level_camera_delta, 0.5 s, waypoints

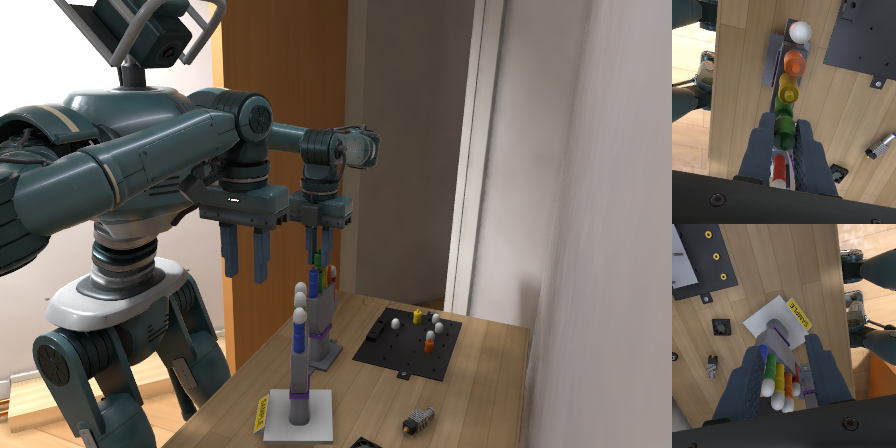R -116 295 663, 0 100 0, -93 0 38, 35. L -22 377 909, 0 100 0, 93 0 -38, 17. Base. Camera 596, 1 32 95, 100 -3 0

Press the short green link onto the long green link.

R500500500 L500522501500500500483 B500500500
